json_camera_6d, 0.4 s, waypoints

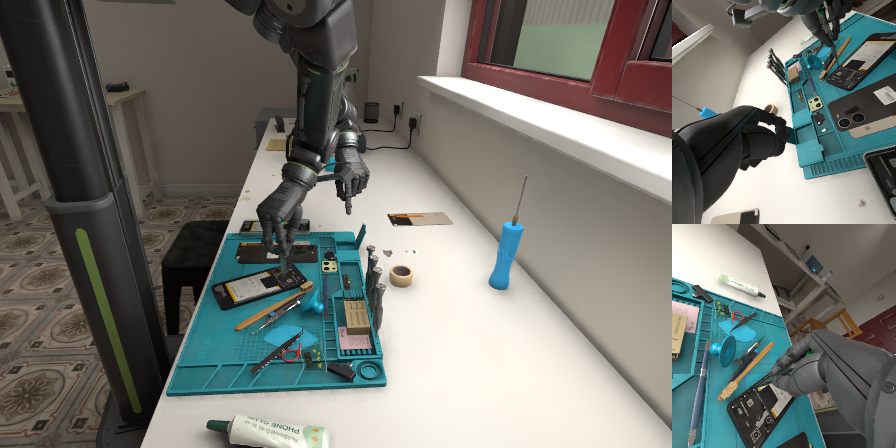R -91 44 663, -5 92 39, -58 29 -76, 0, tips 12 33 104, 20 44 105, 4 47 104, -9 36 47, -18 35 43. L 19 -51 850, -8 89 44, -38 -43 82, 0, tips 28 -65 79, 24 -89 104, 5 -33 54, -8 -32 49, -18 -31 46. Base. Camera 1180, 2 -89 -45
{"right": {"position": [-0.091, 0.044, 0.663], "rotation": [0.812, 0.268, -0.518, -0.581, 0.292, -0.760], "gripper": 0.000, "thumb": [0.012, 0.033, 0.104], "index": [0.020, 0.044, 0.105], "middle": [0.004, 0.047, 0.104], "ring": [-0.009, 0.036, 0.047], "little": [-0.018, 0.035, 0.043]}, "left": {"position": [0.019, -0.051, 0.850], "rotation": [-0.921, 0.106, -0.376, -0.383, -0.434, 0.815], "gripper": 0.000, "thumb": [0.028, -0.065, 0.079], "index": [0.024, -0.089, 0.104], "middle": [0.005, -0.033, 0.054], "ring": [-0.008, -0.032, 0.049], "little": [-0.018, -0.031, 0.046]}, "base": [0.000, 0.000, 0.000]}

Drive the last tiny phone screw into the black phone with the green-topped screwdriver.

{"right": {"position": [-0.091, 0.047, 0.665], "rotation": [0.812, 0.272, -0.516, -0.581, 0.293, -0.759], "gripper": 0.000, "thumb": [0.012, 0.039, 0.102], "index": [0.019, 0.042, 0.104], "middle": [0.004, 0.040, 0.101], "ring": [-0.009, 0.036, 0.047], "little": [-0.018, 0.035, 0.043]}, "left": {"position": [0.019, -0.051, 0.850], "rotation": [-0.920, 0.106, -0.376, -0.383, -0.433, 0.816], "gripper": 0.000, "thumb": [0.028, -0.065, 0.079], "index": [0.024, -0.092, 0.102], "middle": [0.005, -0.033, 0.054], "ring": [-0.008, -0.032, 0.049], "little": [-0.018, -0.031, 0.046]}, "base": [0.000, 0.000, 0.000]}
